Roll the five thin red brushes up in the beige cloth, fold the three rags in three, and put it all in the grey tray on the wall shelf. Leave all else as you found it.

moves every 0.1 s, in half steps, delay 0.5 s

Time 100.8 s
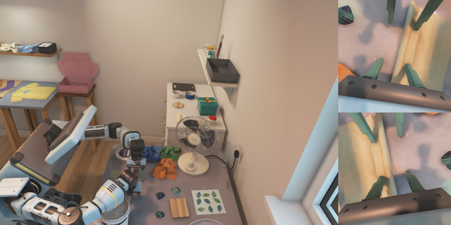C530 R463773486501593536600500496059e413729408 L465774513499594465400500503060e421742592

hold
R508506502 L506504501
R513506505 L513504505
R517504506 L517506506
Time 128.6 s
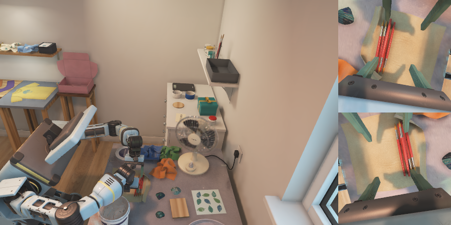C530 R462767485501595532600500497081e412721410 L465768514499595468400500503081e422737591

R531516489498500500497 L535514492504500499497
R530516489 L535516492
R529516491498500500497 L533516492502500499497
R518510494 L520510495
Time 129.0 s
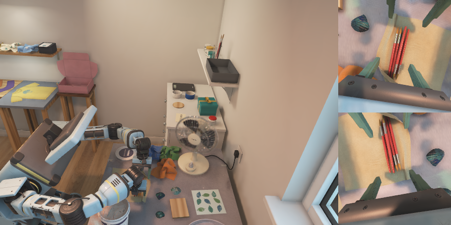C530 R472767481500596529600501497075e414721415 L476768511499595470400500503075e424735580

R506504499498500500497 L507502498502500499497
hold
R500498500500500498497 L500500500500500500497
hold
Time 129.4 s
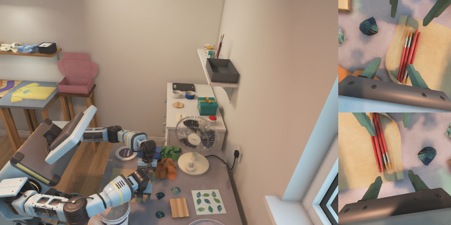C530 R479771479500596528600501497069e416724419 L484772509499596472400500503069e425735570

R500500500500500500497 L500500500500500500497
hold
R500500500500500500497 L500500500500500500497
L500500500
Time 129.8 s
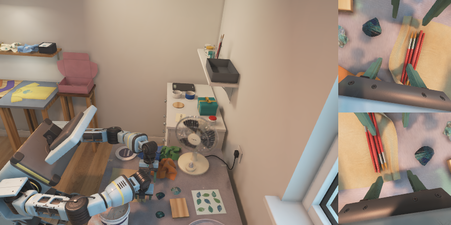C530 R480771479501596528600500497063e416724420 L484772509499596473400500503063e425735569

R500500500500500500497 L500500500500500500497
hold
R500500500500500500497 L500500500500500500497
R500500500
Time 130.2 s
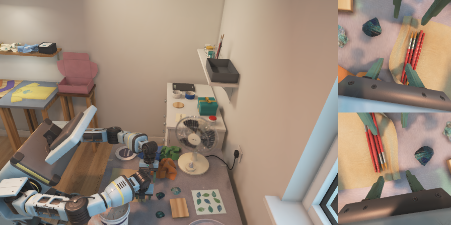C530 R480771479501596528600500497057e416724419 L484772509499596473400500503057e425735569

R500500500500500500497 L500500500500500500497
hold
R500500500500500500497 L500500500500500500497
hold
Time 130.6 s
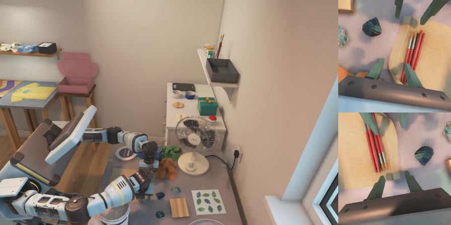C530 R480771479501596528600500497051e416724419 L484772509499596473400500503051e425735569

R500500500500500500497 L500500500500500500497
hold
R500500500500500500497 L500500500500500500497
hold
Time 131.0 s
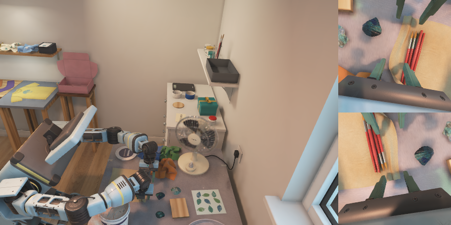C530 R480771479501596528600500497045e416724419 L484772509499596473400500503045e425735569

R500500500500500500497 L500500500500500500497
hold
R500500500500500500497 L500500500500500500497
hold
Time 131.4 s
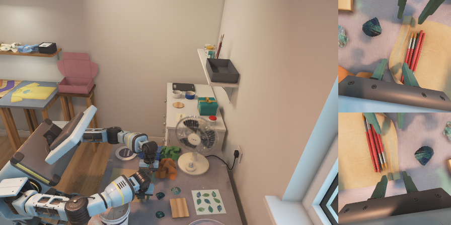C530 R480771479501596528600500497039e416724419 L484772509499596473400500503039e425735569

R500500500500500500497 L500500500500500500497
hold
R500500500500500500497
hold
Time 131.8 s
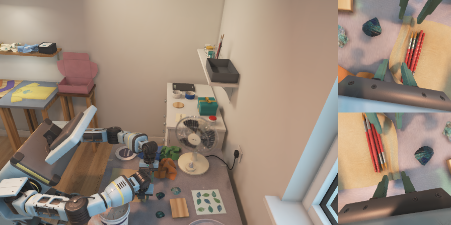C530 R480771479501596528600500497033e416724419 L484772509499596473400500503033e425735569

R500502502500500500495 L500500502498500500500
R499504504 L500502502496500501500
R499504506 L501504502494500501497
hold
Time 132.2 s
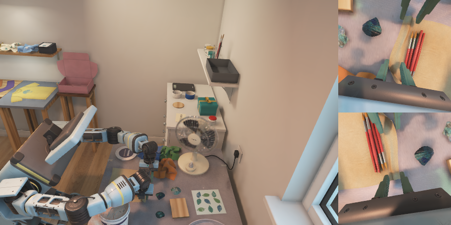C530 R480771479501596528600500497027e416724419 L484772509499596473400500503030e425735569

hold
hold
hold
hold
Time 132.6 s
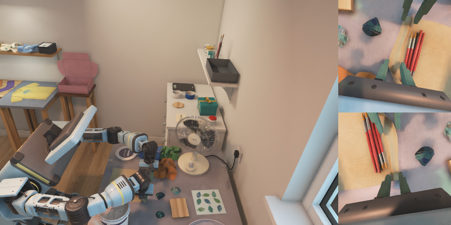C530 R480772479501596528600500497022e416725420 L485772509499595470400500503030e425736570

R502510500 L500510502
R500518500 L500520500
R500520500 L500522500
R500514498 L500514500
R500508500
L500504500
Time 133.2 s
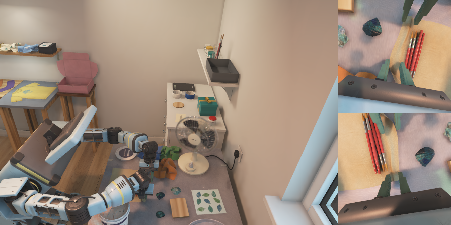C530 R480772480501596528600500497022e416725420 L485773509499595470400500503027e425736571

hold
hold
hold
hold
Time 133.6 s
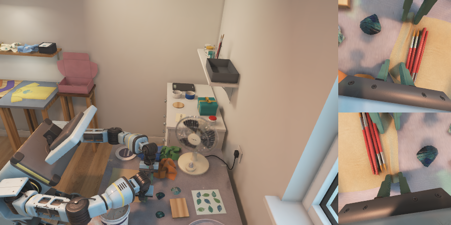C530 R480775480501596528600500497022e417726419 L485776510499595470400500503027e425738572

R500504500500500500497 L500504500500500500497
L500504500500500500496
R500504500500500500497
L500504500502500500497
R500504500500500500497
L500504500500500500497
R502504500500500502497
L500504500500500500497
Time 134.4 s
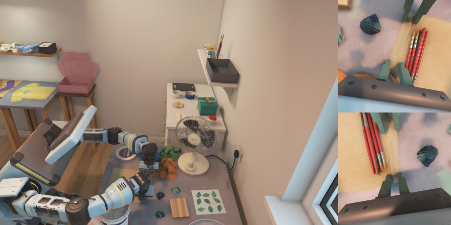C530 R480775480501596528600500497016e417726419 L484776510499595469400500503023e425738572

R500504500500500500497
L502504500500500502497
hold
L500504500502500500497
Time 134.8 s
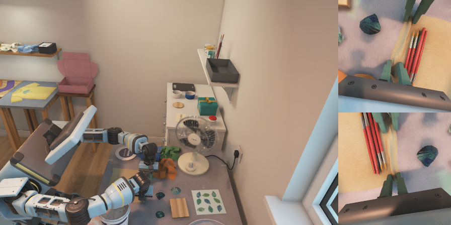C530 R480775479501596528600500497010e417726419 L484776510499595470400501503018e425738572

hold
R500504500500500500496 L500504498500500500497
hold
hold
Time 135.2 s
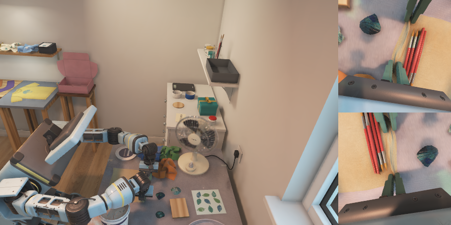C530 R480775480501596528600500497007e417726419 L484776510499595469400500503012e425738572

hold
hold
R502502500498500501505 L500500500500500500497
R500498500498500500500 L500496500
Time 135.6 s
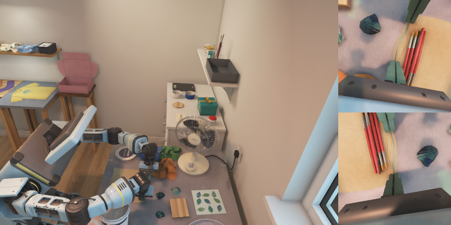C530 R480775480501596528600500497002e417726419 L484776509499595470400500503002e425738572

R498492500499500496500 L498492501499500496500
R496486499498500493500 L494488501498500493505
R496484501496500491500 L494486501496500491500
R496486501496500491500 L496486501496500491500
R496488499498500491500 L494488501496500491500
R496488499498500491500 L492486498494500490500e497494530
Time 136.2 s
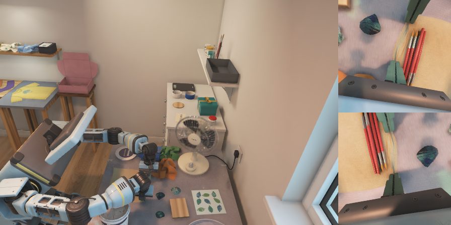C530 R480775480501596527600499497002e416726419 L484775510499595470400500503002e425738573

R494486501497500489500 L492486500494500490500
R489484501497500489500 L489486501496500491500
R489484501497500489500e489478485 L489486501497500489500
R490486500497500489500e488474489 L488486499497502489500
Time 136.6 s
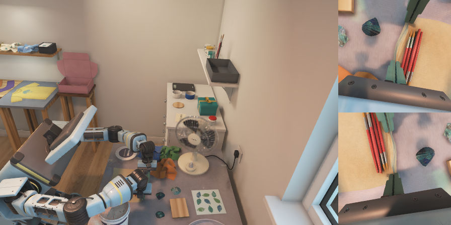C530 R479772480508597525600493497002e415723416 L483772510506594467400507503002e424738578

R489486501497502489500e490480489 L487486501495502488500
R490488500497502489500 L487488501497500489500
R490486500497500489500 L490484500497500489500
R488486499495500488500 L488486499497502489500
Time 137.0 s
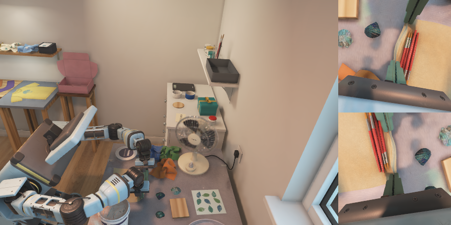C530 R477769480515596523599485497002e413720413 L481770510513593464401515503002e423736585

R487492501495500486500 L487492501495502486500
R487496501496500484500 L487498503496500484500
R487498501498502485500 L484500500496500484500
R485498501497502487500e493500486 L484498500498502485500
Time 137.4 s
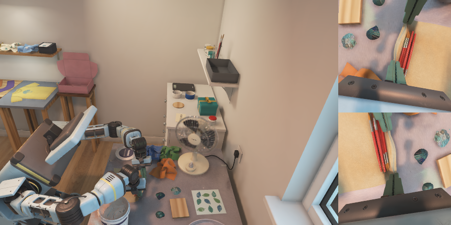C530 R475766480524595520597476496002e411716410 L478767510521590462403524503002e422736590

R485498501496500484500e494504484 L485498501498502485500
R487498501498500485500e497506489 L485498501497502487500
R491498502498500491500 L491500502498500491500
R498500500
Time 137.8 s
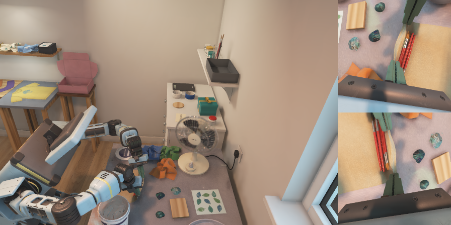C530 R472764480534593517594466497002e408713407 L476765510530586459406534503002e420738596

L500500500
hold
hold
hold
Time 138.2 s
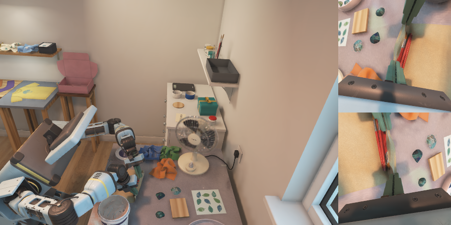C530 R469764480543589515590457497002e407714405 L472765510538582457410543503002e418738601

R496502501499500494500 L496502499499500494500
R492506500501500488500 L492504500499500489500
R490506500499500485500 L489506501499500485500
R490504500499500485500e497512487 L490506500499500485500
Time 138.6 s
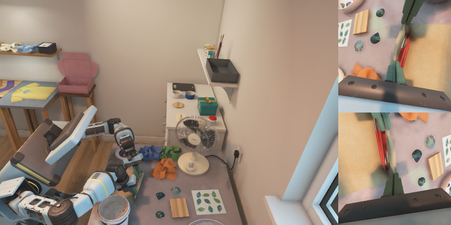C530 R469764480544589514590456498002e407714405 L472765510539581457410544503002e418738601

R491504502499500485500e499516487 L490506500499500485500
R492506500499500487500e499516487 L489506501499500485500
R490506500499500487500e497512487 L489506501499500485500
R490506500499500485500 L490504500499500487500
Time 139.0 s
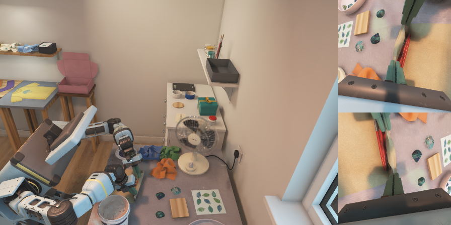C530 R468765480549586514587451497002e406714403 L471765510543579456413549502002e417739603

R492508500499500487500 L492506500501500488500
R491508502501500488500 L492508500501500488500
R491508502501500488500 L492508500499500487500
R492508500499500487500 L490508500499500489500
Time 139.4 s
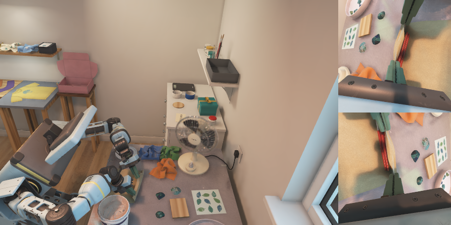C530 R466765480557581514582443498002e406717401 L469766510551574456419558502002e416741606

R492508500499500489500 L490508500499500489500
R492508500499500489500 L492508500499500487500
R492508500499500489500 L491508502501500488500
R492508500500500490500 L491508502500500490500
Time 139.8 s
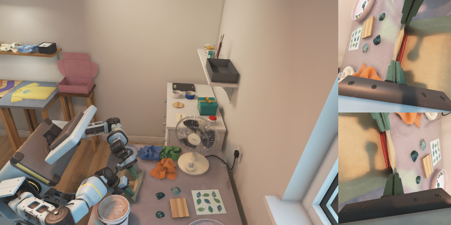C530 R464767480565575514576435497002e406719399 L467768510558569456424565502002e415743607

R492508500500500492500 L494510501500500492500
R494508501499500494500 L494510499499500494500
R494510501499500494500 L494508501499500494500
R494510501 L494508501
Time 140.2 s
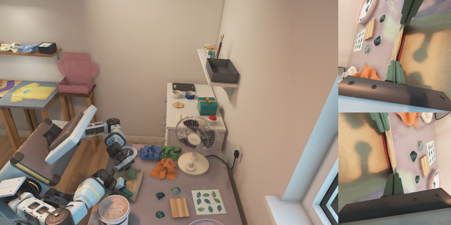C530 R463769480571569513570429498002e406720399 L465770510564563456430572502002e414745609

R496506501500500498500
hold
hold
L500500500
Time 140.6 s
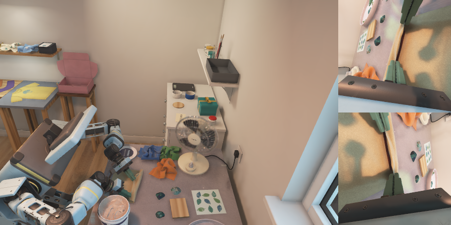C530 R461770480575565513566425498002e406722398 L463771510567559456435576502002e413748610

hold
L496500499
R498502500 L492502500
R496502499 L489502501
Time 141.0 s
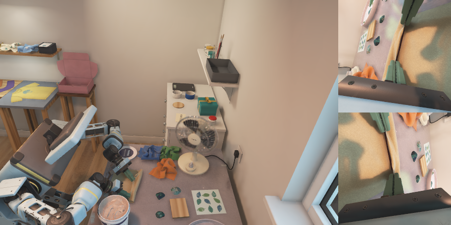C530 R460772480576564513565424498002e406723398 L463772510568559456435576502002e413748610

R496502499 L489502501
R496502499 L490500500e499494504
R496502501 L492502500500500498500
hold
L498502501
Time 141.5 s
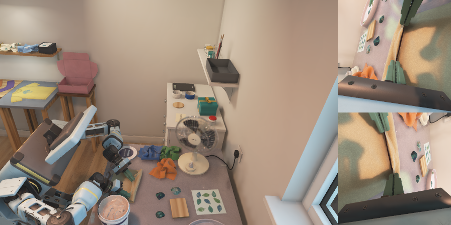C530 R460772480576564513565424498002e406723398 L462773510568559456435576502002e413749610

hold
hold
R500496500500500500512 L500498500500500500512
L500496500
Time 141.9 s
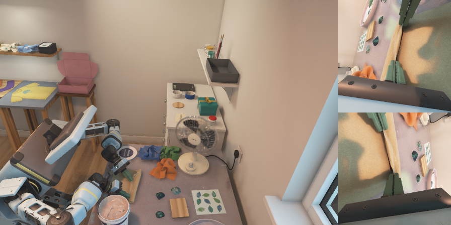C530 R459772480576564513564424498002e406723398 L460773510568558456436577502002e413748610

R500496500
hold
hold
hold
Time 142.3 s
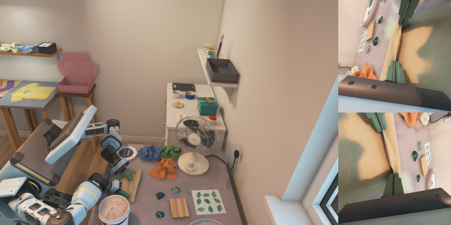C530 R459772480576564513565424498003e406723398 L459773510568558456436577502002e413748611

hold
hold
R490496500e498490500 L490494500501500502500
R480492499499500504500e494484499 L479490501501500504500e500494498
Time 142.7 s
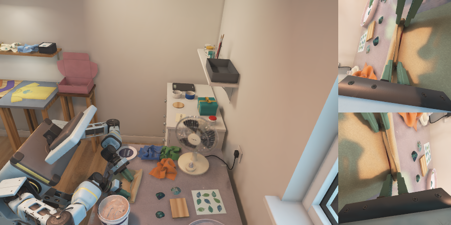C530 R459771480576564513565424498014e406723398 L459772510568558456436577502014e413748611

R473488500501500504500e495486497 L473488500501498504500e502488499
R475486502501500506500 L475488502502498507500
R477486501501500513500 L480484499505496514500
R481482502502500519500 L484482500506494518500
R484480500501500523500e495492497 L485480501507494522500
R484482500501500523500e499502498 L485482501507494522500
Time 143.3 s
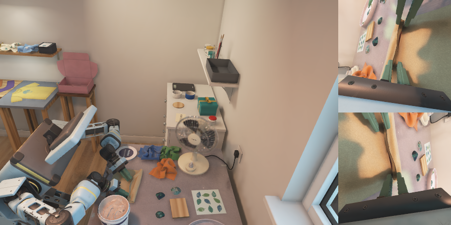C530 R456770480575565513566425498014e405720398 L456771511567560457434575502014e413746610

R489490501501500515500e502510499 L492488500505496514500
R496496501e502506500
hold
L500500500500500500500
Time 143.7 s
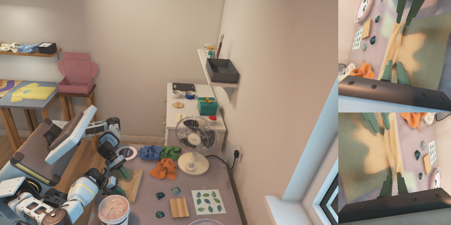C530 R451766480566574514575433498014e404717397 L452767511561569461425566502014e415741608

R498498500500500502518 L498500501501500502518
R487502501503500513500 L491502512505498514500
R474504504506498524500 L482504524508496525500
R467504502507498531500 L476504529511494530500
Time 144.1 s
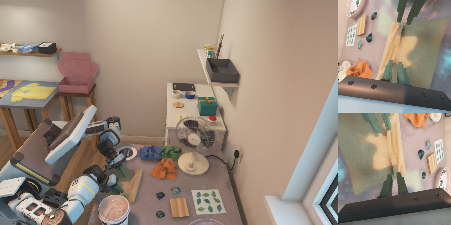C530 R450765481561578514579438498014e404719397 L451766511557574464421562502014e416739606

R464502503507496531500 L476504529511494530500
R464504503507496531500 L476504529511494531500
R468504504505498530500 L474504529511496531500
R472510503501500531500 L475508525509498529500
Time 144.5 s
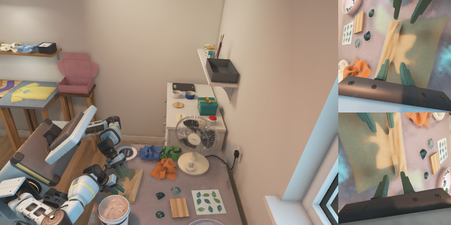C530 R447765481554583516584446497032e404719396 L449766513550580467416554503032e416737606

R477516502497500530500e509500513 L479514519507498529500e500500500
R479520501495500530500e509500515 L482520516507498529500e500498500
R480518499495500528500 L480518516507500529500e503504497
R478518499495502528500 L480518516508500527500e503508495
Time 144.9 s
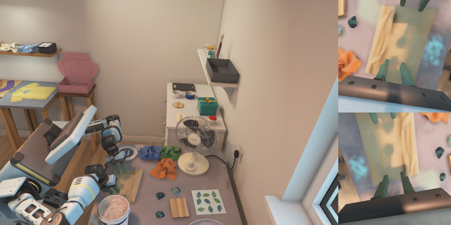C530 R439766481533592521594466497032e403720395 L443767519531592476406533503032e415735606

R481516502496502526500 L482516514508498525500
R487508501496500516500 L487508509504498516500
R496504501499500506500 L495504505501500506500
R500500500
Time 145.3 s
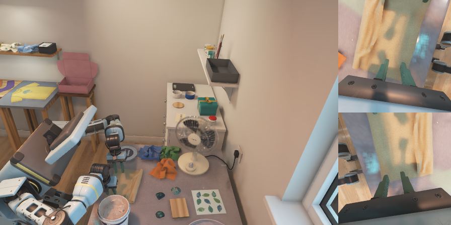C530 R434770482513598518599488497032e405721398 L439770523512597481401512504032e416735606

hold
L500502500
R500506500498500500500 L499506506502500500500
R498510500496500501500 L495508513504500501500
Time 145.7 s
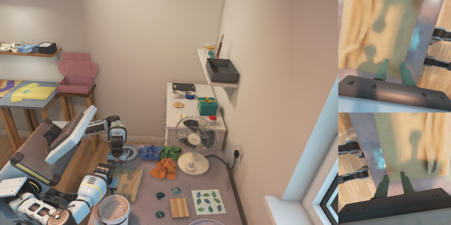C530 R432772482501599516600500497032e407722400 L436773525500599484400500503032e416737606

R498512500496500501500 L493510519506500499500
R498510500496500501500 L494510517
R498510500 L498510510
R500508500498500500500 L499510504502500500500
R500508500 L500510500
